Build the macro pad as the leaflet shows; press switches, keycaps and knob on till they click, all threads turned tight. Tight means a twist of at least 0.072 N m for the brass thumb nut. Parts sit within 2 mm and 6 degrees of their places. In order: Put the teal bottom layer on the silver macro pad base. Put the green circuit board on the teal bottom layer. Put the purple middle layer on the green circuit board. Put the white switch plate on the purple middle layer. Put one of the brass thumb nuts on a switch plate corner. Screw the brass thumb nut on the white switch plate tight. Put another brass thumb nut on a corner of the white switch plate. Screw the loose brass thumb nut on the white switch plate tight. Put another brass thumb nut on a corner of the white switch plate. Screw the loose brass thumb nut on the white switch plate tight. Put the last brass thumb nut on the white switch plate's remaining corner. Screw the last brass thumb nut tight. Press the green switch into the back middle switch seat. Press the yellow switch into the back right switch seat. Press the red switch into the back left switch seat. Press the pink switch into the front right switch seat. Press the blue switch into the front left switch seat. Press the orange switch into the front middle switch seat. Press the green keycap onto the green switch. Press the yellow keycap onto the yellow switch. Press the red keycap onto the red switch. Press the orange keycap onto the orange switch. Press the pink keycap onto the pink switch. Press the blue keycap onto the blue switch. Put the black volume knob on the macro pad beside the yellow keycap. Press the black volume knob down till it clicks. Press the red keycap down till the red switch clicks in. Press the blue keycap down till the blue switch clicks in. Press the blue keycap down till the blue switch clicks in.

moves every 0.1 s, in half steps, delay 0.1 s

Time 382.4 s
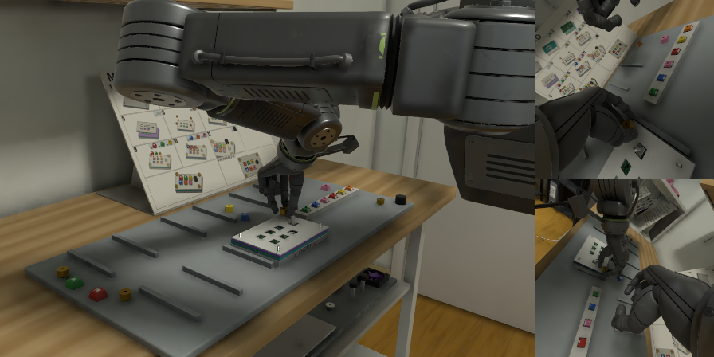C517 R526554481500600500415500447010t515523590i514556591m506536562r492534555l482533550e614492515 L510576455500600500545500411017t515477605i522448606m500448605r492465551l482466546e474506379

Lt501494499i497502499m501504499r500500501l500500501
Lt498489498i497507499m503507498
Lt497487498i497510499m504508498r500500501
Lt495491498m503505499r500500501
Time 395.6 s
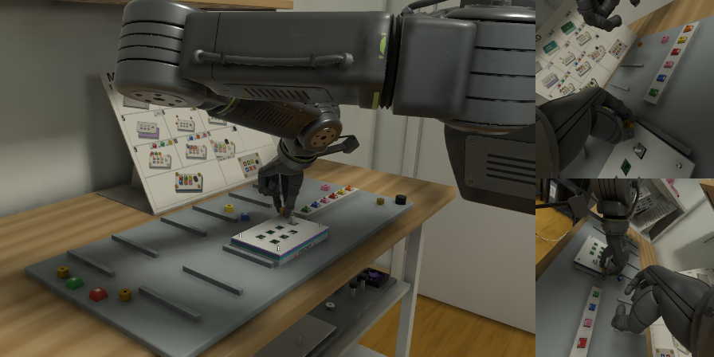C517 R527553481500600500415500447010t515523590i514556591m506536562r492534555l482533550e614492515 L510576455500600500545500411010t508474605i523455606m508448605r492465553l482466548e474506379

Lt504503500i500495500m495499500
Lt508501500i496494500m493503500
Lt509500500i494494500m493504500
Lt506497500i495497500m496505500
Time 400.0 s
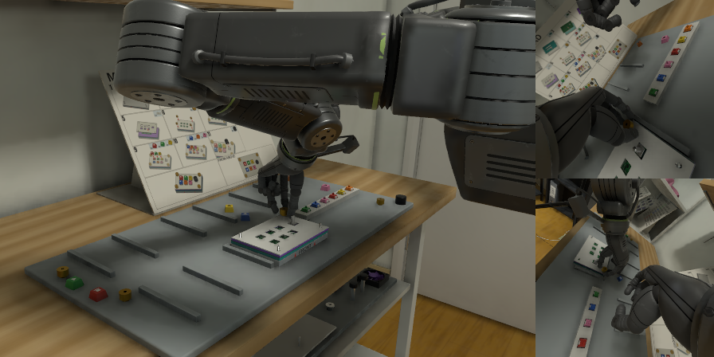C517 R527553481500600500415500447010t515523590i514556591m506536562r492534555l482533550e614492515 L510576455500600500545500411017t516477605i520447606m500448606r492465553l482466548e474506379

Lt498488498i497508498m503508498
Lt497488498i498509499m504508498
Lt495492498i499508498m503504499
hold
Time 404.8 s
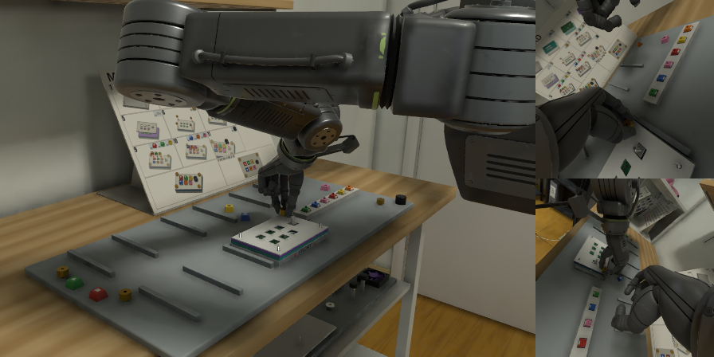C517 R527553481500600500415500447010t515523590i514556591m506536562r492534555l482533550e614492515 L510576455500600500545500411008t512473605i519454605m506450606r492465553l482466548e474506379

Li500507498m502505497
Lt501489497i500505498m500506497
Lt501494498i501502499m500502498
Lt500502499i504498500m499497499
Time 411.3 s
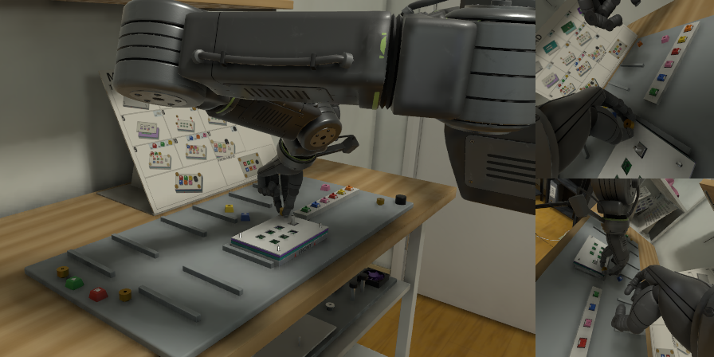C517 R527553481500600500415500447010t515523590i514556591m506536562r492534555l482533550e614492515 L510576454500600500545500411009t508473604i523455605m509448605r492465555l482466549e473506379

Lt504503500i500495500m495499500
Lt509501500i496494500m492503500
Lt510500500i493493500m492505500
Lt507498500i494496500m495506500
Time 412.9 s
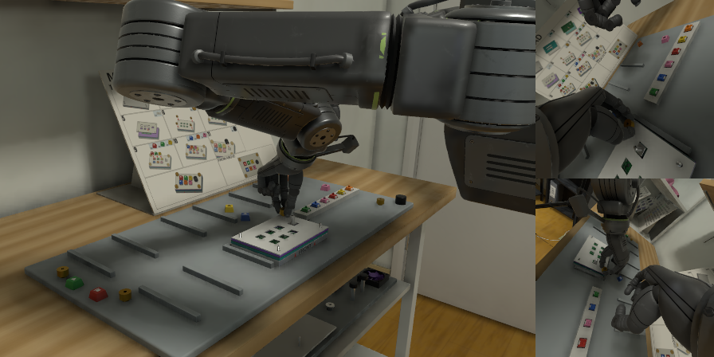C517 R527553481500600500415500448010t515523590i514556591m506536562r492534555l482533550e614492515 L510576454500600500545500411008t511472604i521453605m507450605r492465555l482466549e473506379

Lt498502500i502500500m501497500
Lt498505500i504498500m500495500
Lt499505500i504497500m499495500
Lt502504500i502496500m496498500
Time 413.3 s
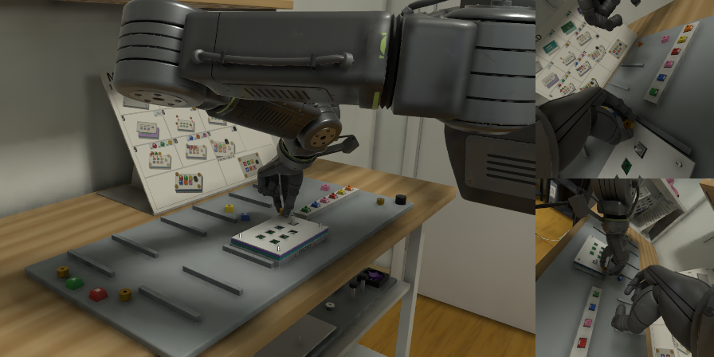C517 R527553481500600500415500448010t515523590i514556591m506536562r492534555l482533550e614492515 L510576454500600500545500411011t508474604i523454605m509447605r492465555l482466549e473506379

Lt507502500i498494500m493501500
Lt510500500i494493500m492504500
Lt509498500i494495500m494505500
Lt504495500i495500500m498506500
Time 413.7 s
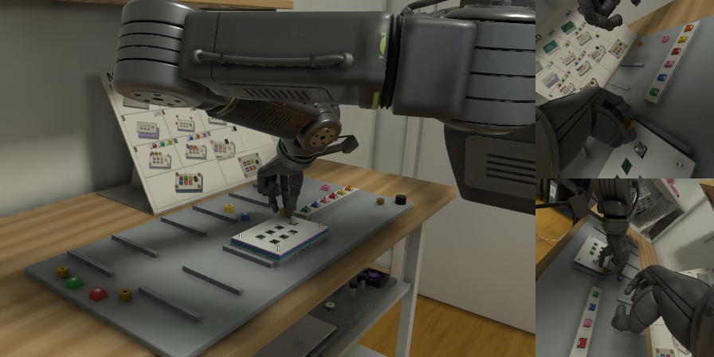C517 R527553481500600500415500447010t515523590i514556591m506536562r492534555l482533550e614492515 L510576454500600500545500411018t513477604i523448605m502446605r492465555l482466549e473506379

Lt500491498i497506499m502507499
Lt498488497i497509498m504508498
Lt495491497i498508498m503505498
Lt496492498m502502499
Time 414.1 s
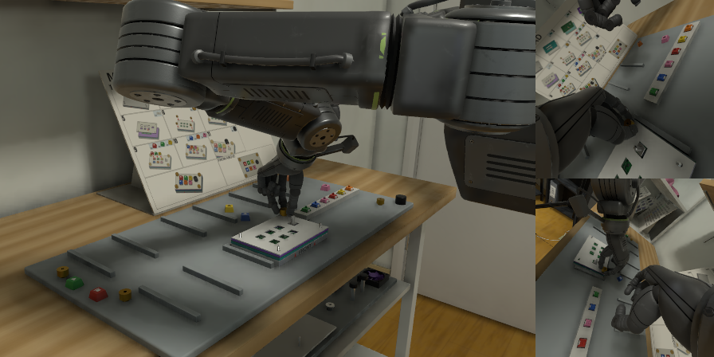C517 R527553481500600500415500447010t515523590i514556591m506536562r492534555l482533550e614492515 L510576454500600500545500411008t517472604i518450605m502453605r492465555l482466549e473506379

Lt496492498i501507498
Lt496492498m502502499
Lt496491497i502508498m503502498
Lt496490497
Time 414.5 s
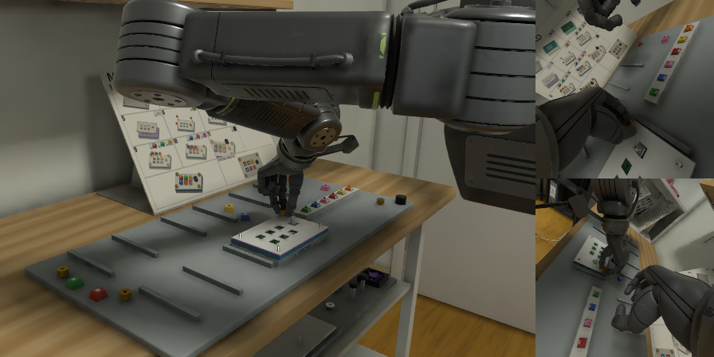C517 R527553481500600500415500448010t515523590i514556591m506536562r492534555l482533550e614492515 L510576454500600500545500411008t515472604i518451605m504453605r492465555l482466549e473506379

Li501508499m503503498
Lt497489497i500508498m502503498
hold
Lt498500500i502501500m501498500
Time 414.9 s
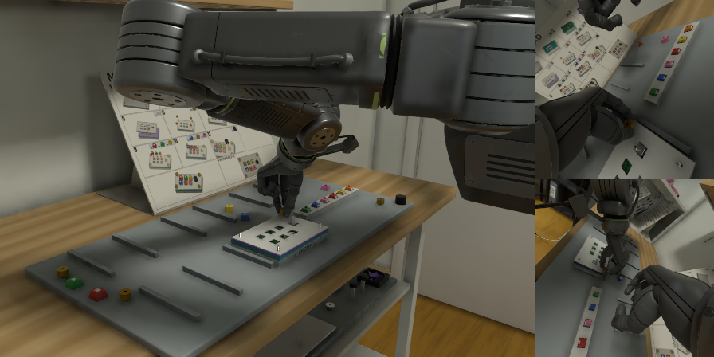C517 R527553481500600500415500447010t515523590i514556591m506536562r492534555l482533550e614492515 L510576454500600500545500411008t510472604i521454605m508450605r492465555l482466549e473506379

Lt498504500i504498500m500496500
Lt498505500m499495500
Lt501504500i503496500m497497500
Lt505503500i499494500m494500500
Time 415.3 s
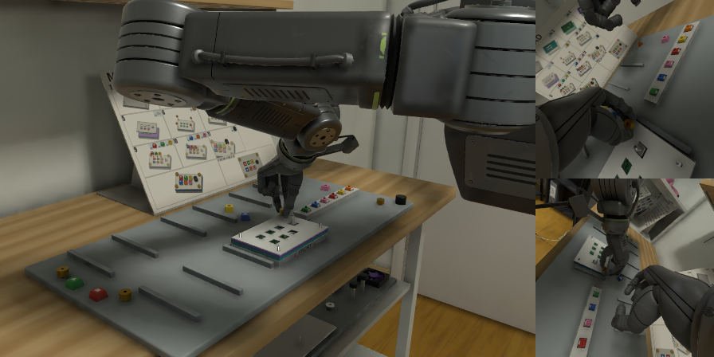C517 R527553481500600500415500447010t515523590i514556591m506536562r492534555l482533550e614492515 L510576454500600500545500411012t507475604i525454605m509446605r492465555l482466549e473506379

Lt510501500i495493500m492503500
Lt510500500i493494500m493505500
Lt506497500i494498500m496505500
Lt501492499i496503500m501507499
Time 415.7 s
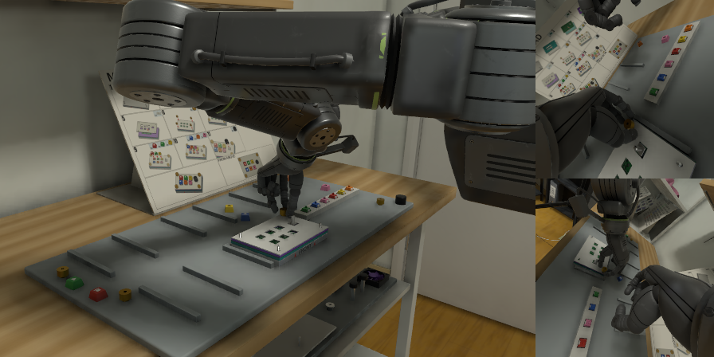C517 R527553481500600500415500447010t515523590i514556591m506536562r492534555l482533550e614492515 L510576454500600500545500411018t515477604i521447605m501447605r492465555l482466549e473506379

Lt498488498i497508499m503508498
Lt498488497i498509498m504507498
Lt496492498i499508498m502503499
Li500507498m502502499
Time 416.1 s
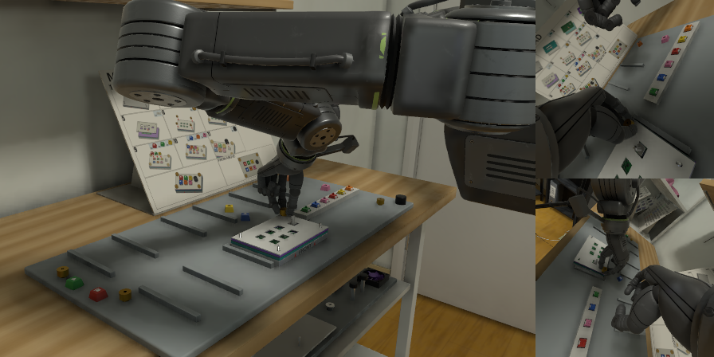C517 R527553481500600500415500447010t515523590i514556591m506536562r492534555l482533550e614492515 L510576454500600500545500411007t516471604i517450605m502454605r492465555l482466549e473506379

Lt496492497i501507498m502502499
Lt496491497i502508498m502501499
Lt496491497m503502498
Lt496490497i501508498m503502498
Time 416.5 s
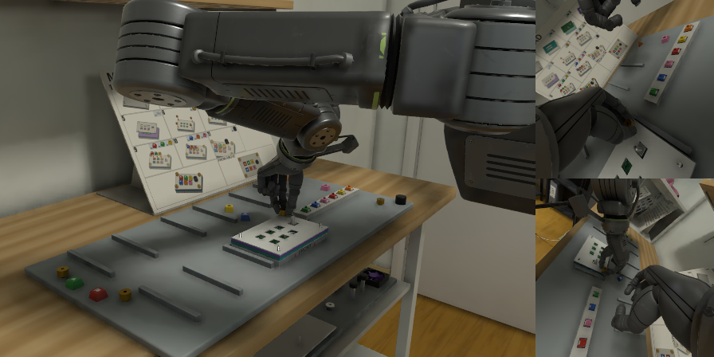C517 R527553481500600500415500447010t515523590i514556591m506536562r492534555l482533550e614492515 L510576454500600500545500411008t514472604i518451605m505452605r492465555l482466549e473506379

Li500508498
Lt498489497i500508498
Lt499489497
Lt498502500i503500500m501497500
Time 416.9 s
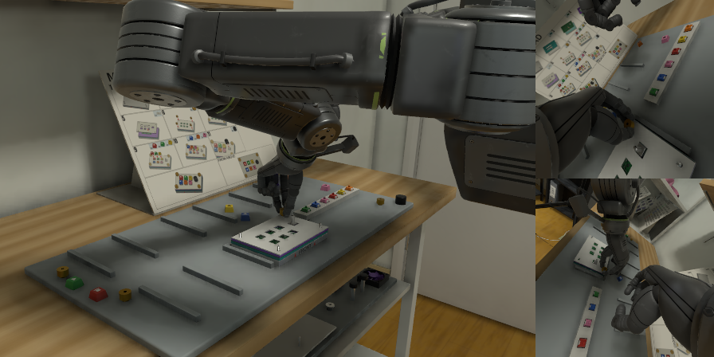C517 R527553481500600500415500447010t515523590i514556591m506536562r492534555l482533550e614492515 L510576454500600500545500411008t509472604i522454605m508450605r492465555l482466549e473506379

Lt498505500i504498500m500494500
Lt499505500i504497500m499495500
Lt503504500i501495500m496498500
Lt508502500i497493500m493502500
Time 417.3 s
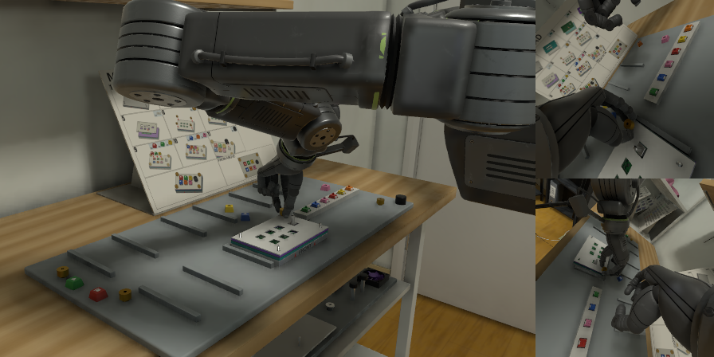C517 R527553481500600500415500448010t515523590i514556591m506536562r492534555l482533550e614492515 L510576454500600500545500411014t507476604i525454605m508445605r492465555l482466549e473506379

Lt510500500i494493500m492505500
Lt508498500i494496500m495505500
Lt503494500i495501500m499506500
Lt499490498i496506499m502507499
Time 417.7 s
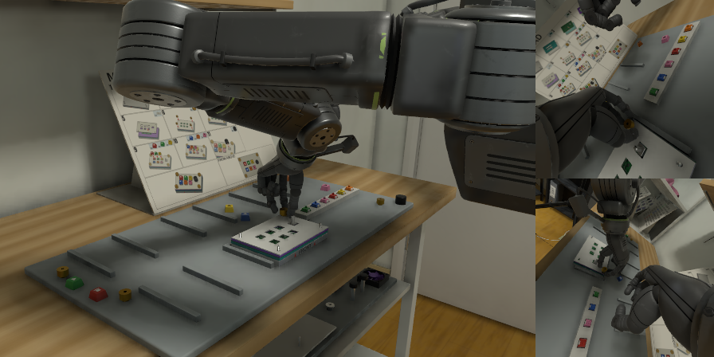C517 R527553481500600500415500447010t515523590i514556591m506536562r492534555l482533550e614492515 L510576454500600500545500411017t516477604i521446605m500448605r492465555l482466549e473506379

Lt498488497i497509498m503508498
Lt496491498i499508499m503504499
Lt496492498
Lt496492498i501507498m502502499
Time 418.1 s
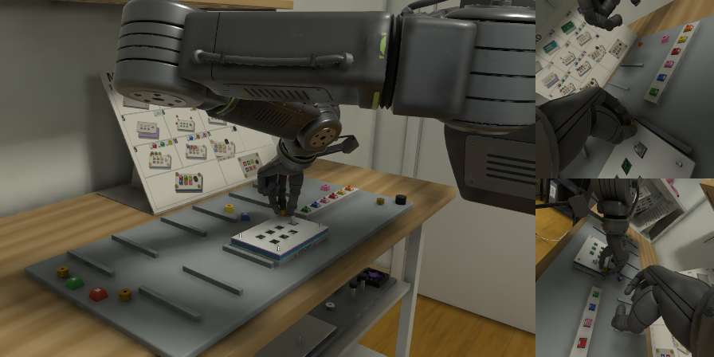C517 R527553481500600500415500448010t515523590i514556591m506536562r492534555l482533550e614492515 L510576454500600500545500411007t516471604i517450605m503454605r492465555l482466549e473506379

Lt496491497m502502498
Lt496491497i501508498m502502498
Lt496490497i501508498m503502498
Li501508498
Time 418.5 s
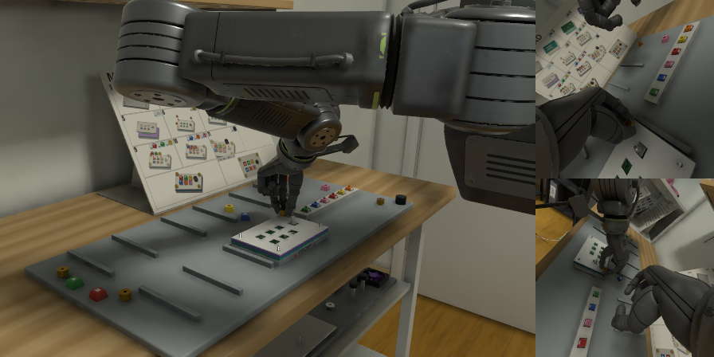C517 R527553481500600500415500447010t515523590i514556591m506536562r492534555l482533550e614492515 L510576454500600500545500411008t514472604i518451605m505452605r492465555l482466549e473506379

Lt497489497i500508498m502503498
Li499508498
Lt498501500i502501500m502498500
Lt498504500i504498500m500495500
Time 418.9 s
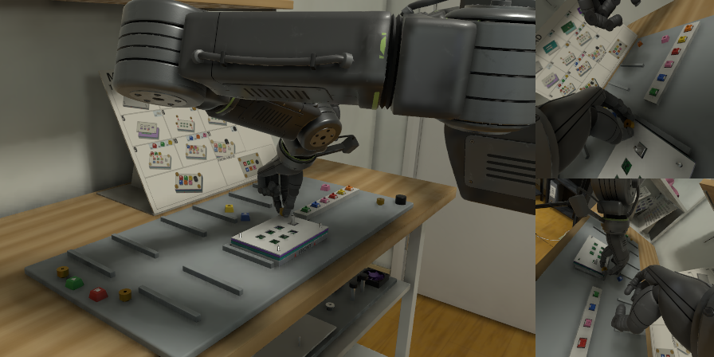C517 R527553481500600500415500447010t515523590i514556591m506536562r492534555l482533550e614492515 L510576454500600500545500411007t509472604i522455605m509449605r492465555l482466549e473506379

Lt499505500i504497500
Lt502504500i502496500m497497500
Lt506503500i498494500m494501500
Lt510501500i495493500m492504500
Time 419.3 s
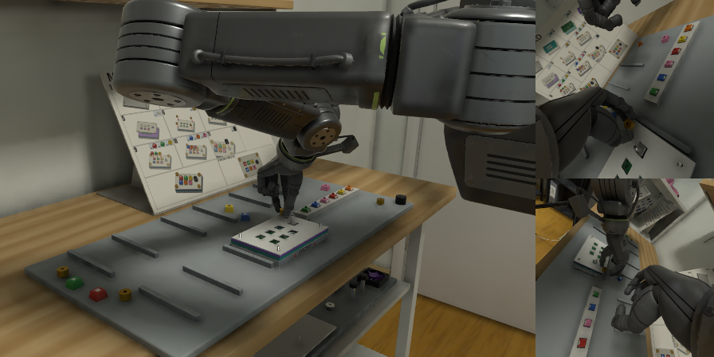C517 R527553481500600500415500447010t515523590i514556591m506536562r492534555l482533550e614492515 L510576454500600500545500411015t507476604i526452605m508445605r492465555l482466549e473506379

Lt509499500i494494500m493505500
Lt505496500i495499500m497505500
Lt500491498i496505499m501506499
Lt498488497i497509498m503508498
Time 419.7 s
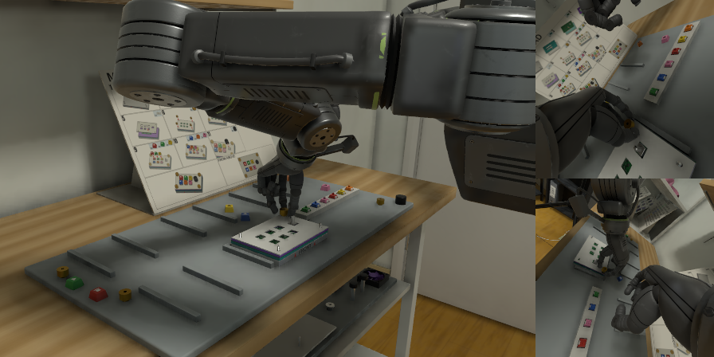C517 R527553481500600500415500447010t515523590i514556591m506536562r492534555l482533550e614492515 L510576454500600500545500411016t517476604i519446605m500449605r492465555l482466549e473506379

Lt495490498i498509498m503505499
hold
Li501507498m502502499
Lt496492497m502502498
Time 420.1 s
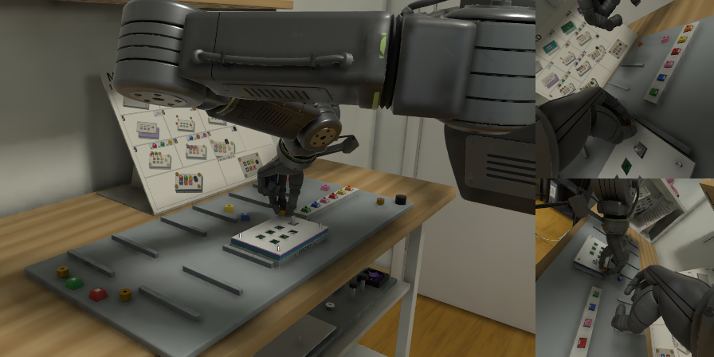C517 R527553481500600500415500448010t515523590i514556591m506536562r492534555l482533550e614492515 L510576454500600500545500411008t515472604i517450605m503453605r492465555l482466549e473506379

Lt496491497i502508498m503502498
Lm503502498
Lt497490497i501508498
Lt497489497i500508498m502503498
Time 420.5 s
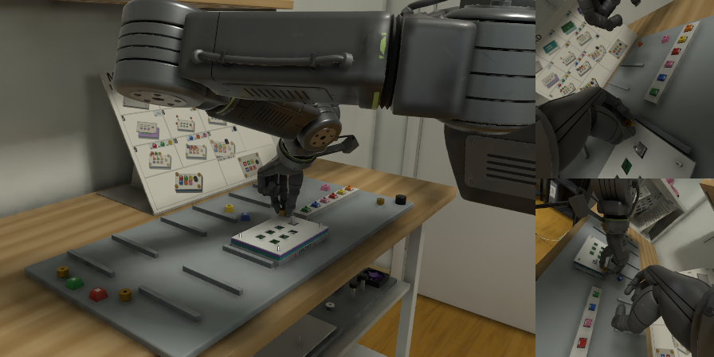C517 R527553481500600500415500448010t515523590i514556591m506536562r492534555l482533550e614492515 L510576454500600500545500411008t512472604i520452605m506451605r492465555l482466549e473506379

hold
Lt498500500i501501500m502498500
Lt498503500i503499500m501496500
Lt498505500i504498501m500495500
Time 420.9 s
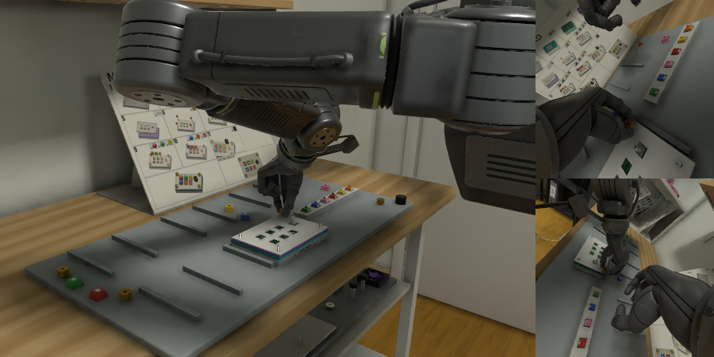C517 R527553481500600500415500447010t515523590i514556591m506536562r492534555l482533550e614492515 L510576454500600500545500411008t508472604i522455605m509449605r492465555l482466549e473506379

Lt500504500i504498500m498496500
Lt504503500i500495500m495499500
Lt509501500i496493500m492503500
Lt510500500i493493500m492505500
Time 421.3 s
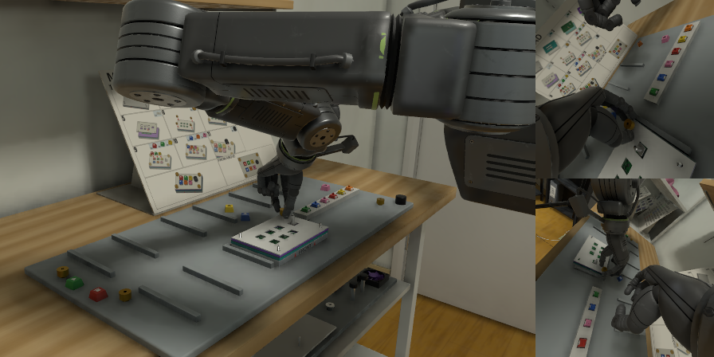C517 R527553481500600500415500447010t515523590i514556591m506536562r492534555l482533550e614492515 L510576454500600500545500411016t508477604i526452605m507444605r492465555l482466549e473506379

Lt507498500i494497500m495506500
Lt502494499i496502499m499506499
Lt499489498i497507499m503507498
Lt498487497i498509498m504507498
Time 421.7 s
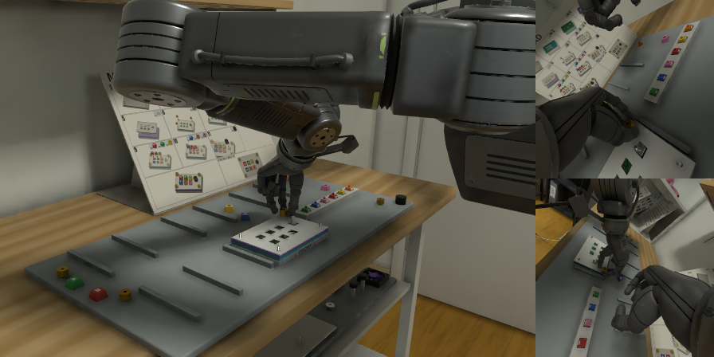C517 R527553481500600500415500447010t515523590i514556591m506536562r492534555l482533550e614492515 L510576454500600500545500411014t517475604i519447605m500450605r492465555l482466549e473506379

Lt496492498i499508498m503504499
Li500507498m502502499
Lt496492497
Lt496491497i501507498m502502499
